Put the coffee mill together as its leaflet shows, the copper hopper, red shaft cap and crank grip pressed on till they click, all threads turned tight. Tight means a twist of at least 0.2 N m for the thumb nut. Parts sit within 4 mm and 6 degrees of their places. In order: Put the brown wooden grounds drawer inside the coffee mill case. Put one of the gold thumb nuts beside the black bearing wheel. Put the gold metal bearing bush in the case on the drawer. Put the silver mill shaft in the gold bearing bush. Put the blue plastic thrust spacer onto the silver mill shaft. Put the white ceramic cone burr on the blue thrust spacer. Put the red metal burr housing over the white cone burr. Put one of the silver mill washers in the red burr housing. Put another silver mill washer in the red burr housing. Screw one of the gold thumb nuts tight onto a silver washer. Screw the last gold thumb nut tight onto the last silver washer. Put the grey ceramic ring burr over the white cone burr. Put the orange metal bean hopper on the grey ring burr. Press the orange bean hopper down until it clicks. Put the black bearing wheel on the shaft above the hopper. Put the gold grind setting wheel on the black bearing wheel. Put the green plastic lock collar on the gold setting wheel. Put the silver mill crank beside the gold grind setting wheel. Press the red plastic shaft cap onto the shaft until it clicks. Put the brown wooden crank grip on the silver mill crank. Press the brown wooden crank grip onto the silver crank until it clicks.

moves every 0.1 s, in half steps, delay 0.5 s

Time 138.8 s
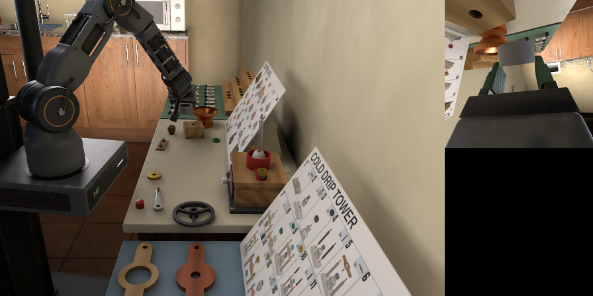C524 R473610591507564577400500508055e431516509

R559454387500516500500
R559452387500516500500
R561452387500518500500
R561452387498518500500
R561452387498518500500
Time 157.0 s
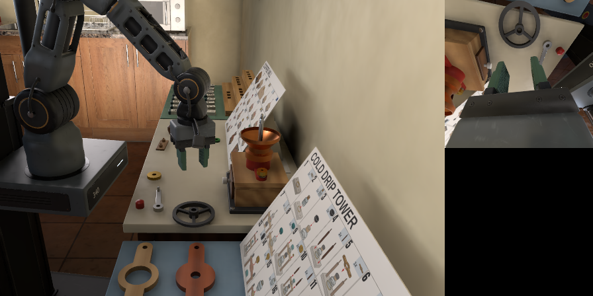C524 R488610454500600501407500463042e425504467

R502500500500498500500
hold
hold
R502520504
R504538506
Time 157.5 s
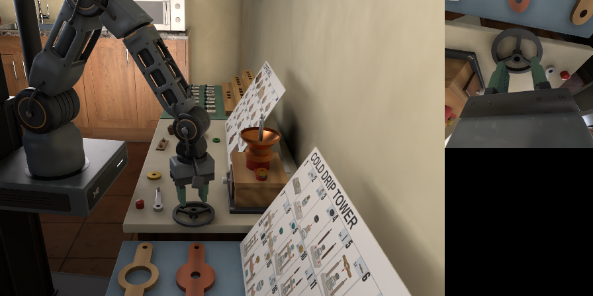C524 R488627448500600500407500463042e438510461

R504544504
R502534502500500500460
R500520500500500498460
R502508500500500498460
R500502500
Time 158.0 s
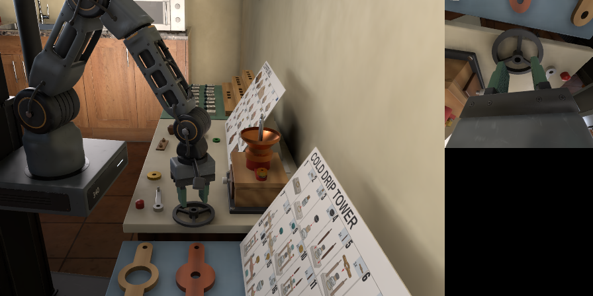C524 R488628448500600500408500462042e439511461

hold
R500500500500500500466
hold
hold
hold
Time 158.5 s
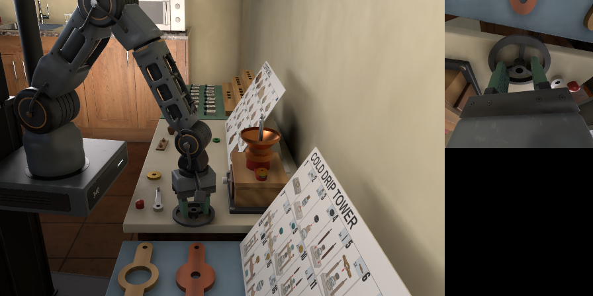C524 R489636449500600500408500462042e444515460

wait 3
R498478502
R498454506
R497424514
R493404522500502502500
R491386530
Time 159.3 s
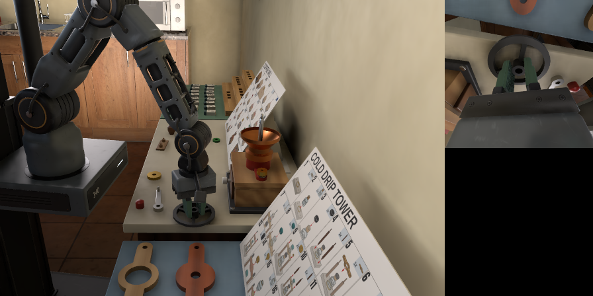C524 R489636449500600500408501462022e444515460

R494380534500502500500
R502380538
R514382539
R532386543500502502500
R550394546
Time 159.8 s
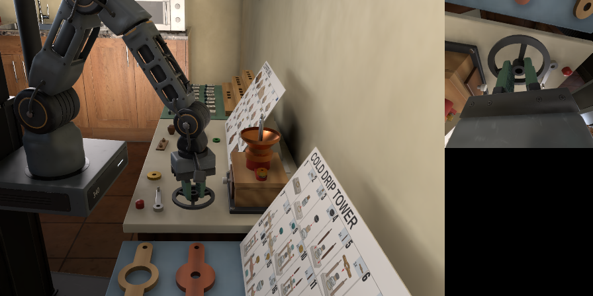C524 R488622452500600500407500462022e434508464

R570410547500502500500
R588426548
R604446547502502500500
R610462543502502500500
R608476537500502498500
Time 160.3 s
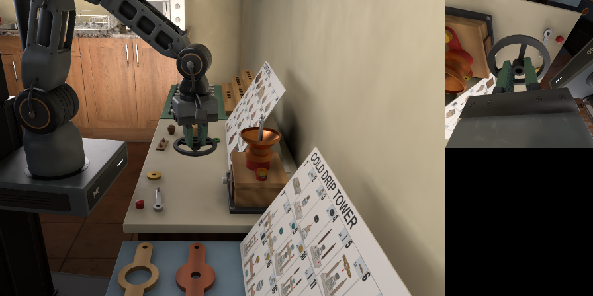C524 R490591461501600500407500463022e416501470

R600486532500502498500
R577494525
R553500516
R524500507
R508500502
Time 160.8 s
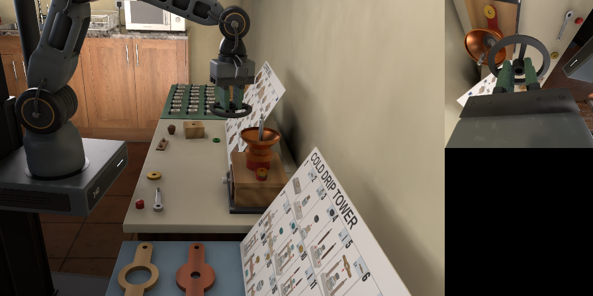C524 R513574474500600500406500465022e430505472

hold
hold
R502516500500494500500
R502532500500490500500
R502538500498490502500
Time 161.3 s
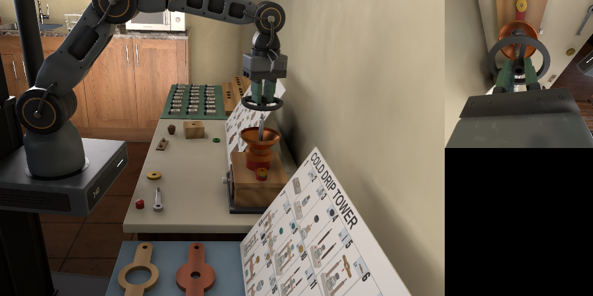C524 R530572479500600500406500466022e446515475

R500534500
R500532502500498500500
R500532500
R500530500
R500532500
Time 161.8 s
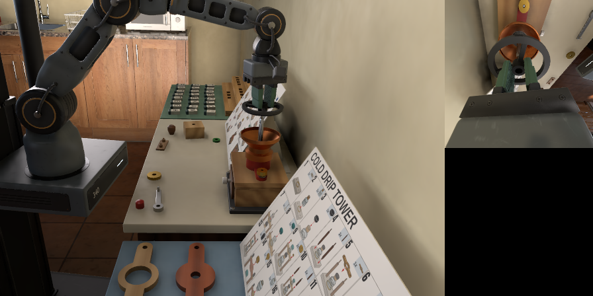C524 R531576479500600500408500462022e446515475

R500532502
R500532502500500498500
R498530500
R500526500
R500516500
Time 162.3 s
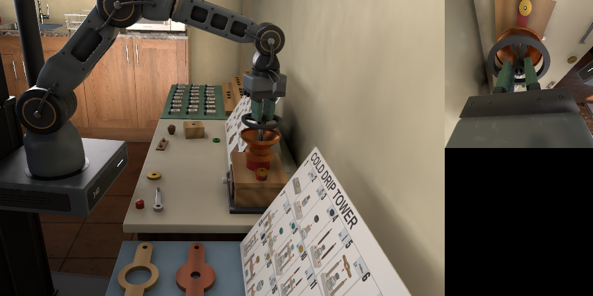C524 R531585479500600500408500460022e448516475

hold
hold
R500500500500500500516
hold
hold
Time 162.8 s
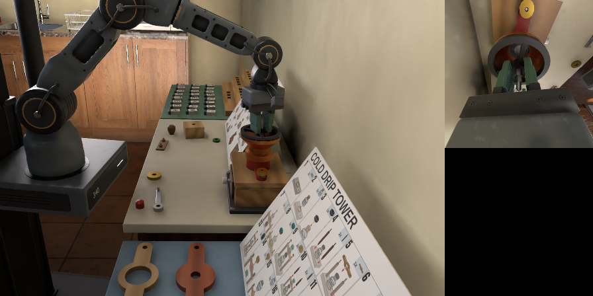C524 R531593480501600500408501460022e449517475

hold
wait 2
R500496500
R500476500
R500454500
R500428500
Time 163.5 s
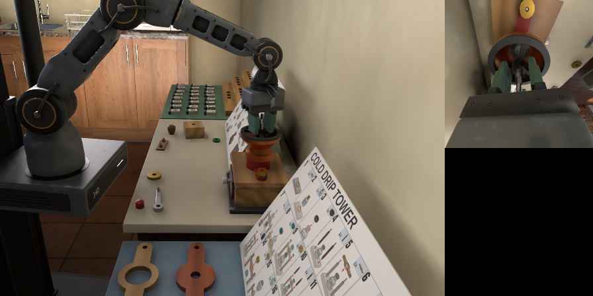C524 R531593480501600500408501460037e449518475

R492420500502498500515
R460446510506486504500
R425488521512474507500
R401534528514466509500
R395562531517462511500
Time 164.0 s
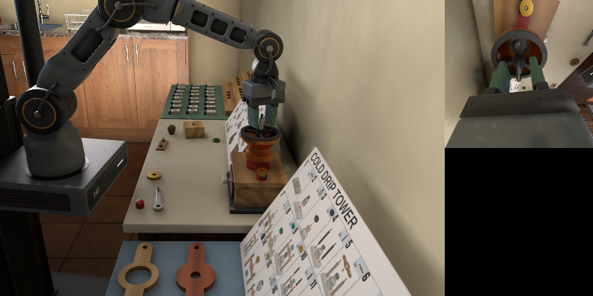C524 R531586480501600500408501460038e448517475

R393576529517462513500
R395578529515464515500
R395580529513464515500
R395580529513464515500
R395578527513464515500
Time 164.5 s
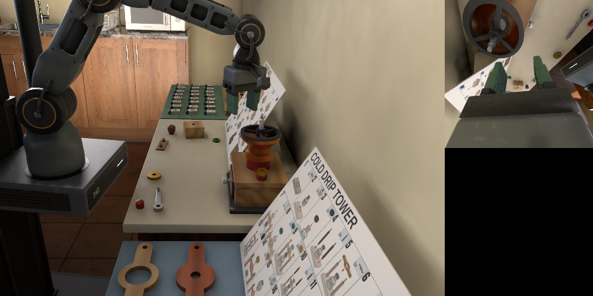C524 R515582484495600508417501444053e437509475

R395578525511464516500
R397578527509464518500
R397578525509464518500
R403572522509466518500
R413564520507470516500
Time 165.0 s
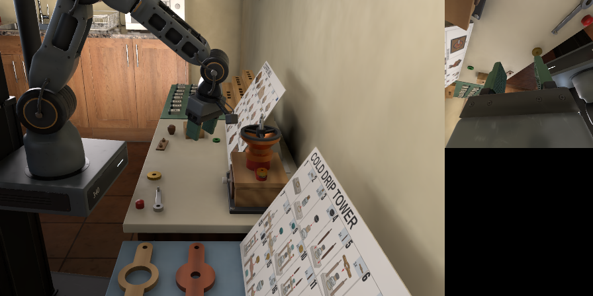C524 R487602491479596516440500420053e429505475

R435548515503476512500
R456532510502484508500
R478516505
hold
hold
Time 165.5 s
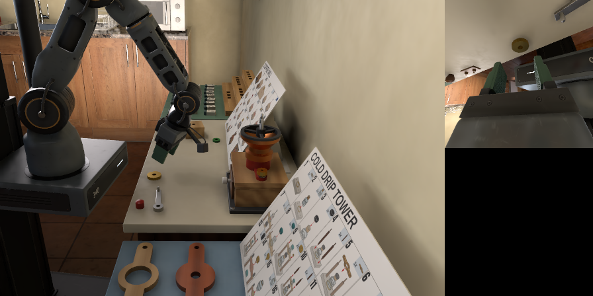C524 R461622497460591514468500405053e433507479

hold
R500518500
R498538500
R500544500
R502534500500500500460
R500518500500500500460
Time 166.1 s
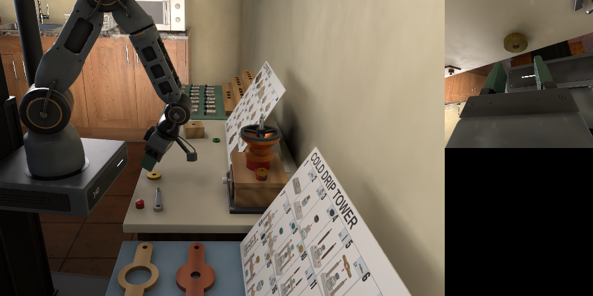C524 R453628499455588511478500403053e436509483

R500508500500500500460
R500502500500500500460
R500500500500500500460
R500500500500500500461
hold
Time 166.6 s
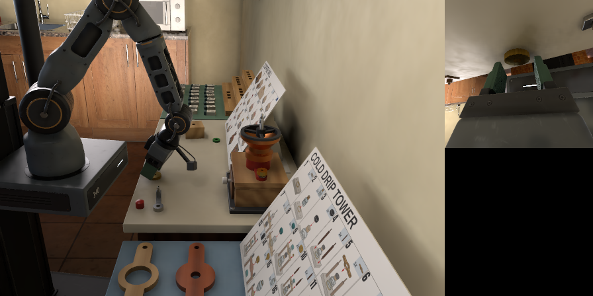C524 R453635499454588511478500403053e443514484

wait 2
R500478500
R504454498
R516424495500504500500
R532406491500510500500
R553398484500516500500
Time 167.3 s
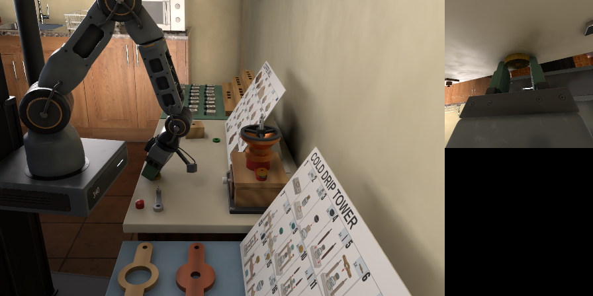C524 R453636499454588511477500403038e444514485

R569402479500520502500
R585412474500524502500
R595420472500528500500
R601428469500530500500
R605432469500530500500
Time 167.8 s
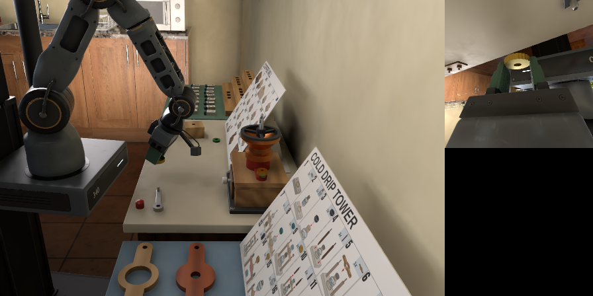C524 R457620498455589513473500404038e433507481

R607434469500530500500
R607434469500530500500
R605434469500530500500
R605434469500530500500
R605436467500530500500
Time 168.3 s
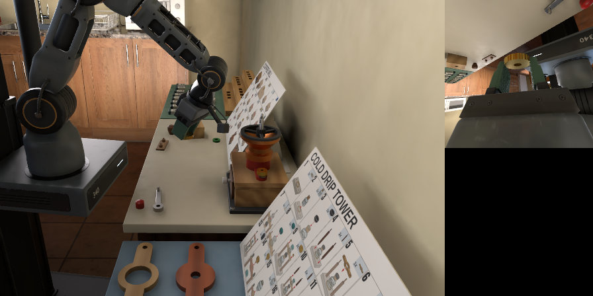C524 R481598491459588523452501413038e431505475

R607438469500530500500
R603448471500530500500
R593462474500528500500
R569486479500520500500
R543506486500512498500
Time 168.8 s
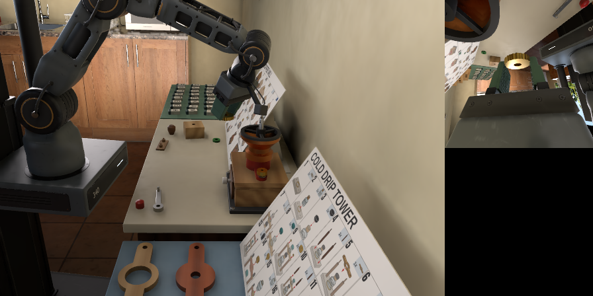C524 R508581484466588533430500428038e442512471

R520510495500506498500
hold
hold
hold
R493510514
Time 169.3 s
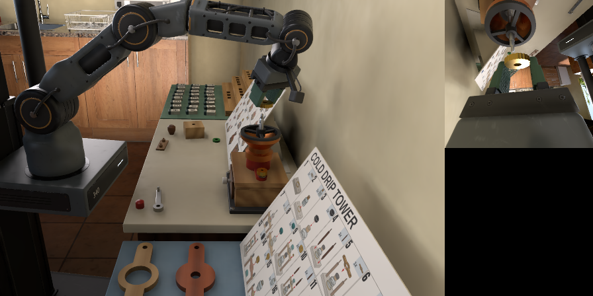C524 R530571477474588539416499445038e458527466

R487520527498500500500
R485526531
R489524523
R495524512
R498522504
R500524500
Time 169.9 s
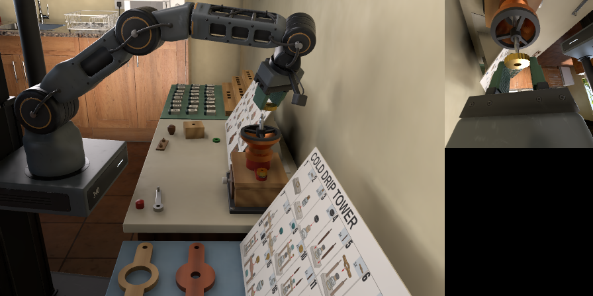C524 R532573478475588540415500447038e460529466

R500526498
R500526498
R500524498
R500522500
R498520498
